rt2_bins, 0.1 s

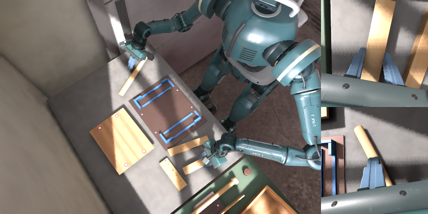R 459 -331 105, 54 7 -84, 14 -99 0, 0. L 454 249 33, 39 -8 -92, -19 -98 0, 33. Base. Camera 695 342 1185, -19 -34 -92, -81 59 -5

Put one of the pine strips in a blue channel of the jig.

0 128 128 128 128 128 128 255 128 122 140 128 128 130 255 128 128 128
